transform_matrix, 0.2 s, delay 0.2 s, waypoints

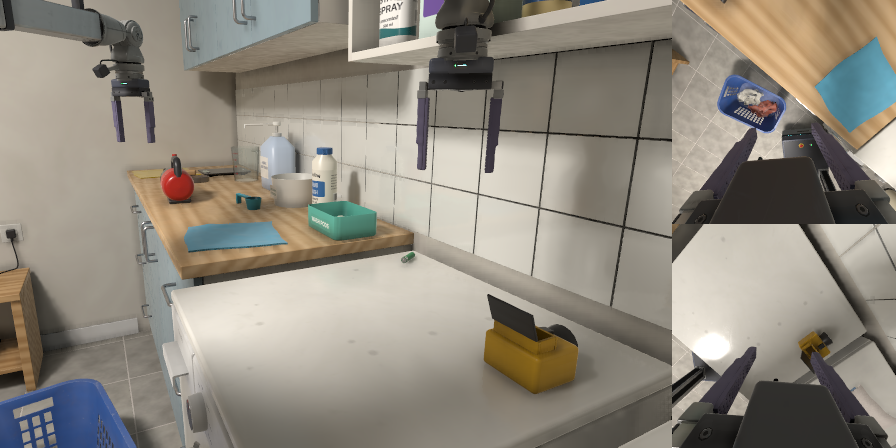R 508 -619 265, 0 0 -100, 0 -100 0, 80. L 793 169 265, 0 0 -100, 0 -100 0, 80. Camera -163 -659 339, 92 30 -24, 31 -95 0
right matrix: 1.000 0.000 0.000 0.508 0.000 -1.000 0.000 -0.619 0.000 0.000 -1.000 0.265; gripper: 0.080
left matrix: 1.000 0.000 -0.001 0.793 0.000 -1.000 0.001 0.169 -0.001 -0.001 -1.000 0.265; gripper: 0.080

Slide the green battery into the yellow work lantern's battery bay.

right matrix: 1.000 0.000 0.000 0.517 0.000 -1.000 0.000 -0.602 0.000 0.000 -1.000 0.264; gripper: 0.040
left matrix: 1.000 0.000 -0.001 0.780 0.000 -1.000 0.001 0.170 -0.001 -0.001 -1.000 0.265
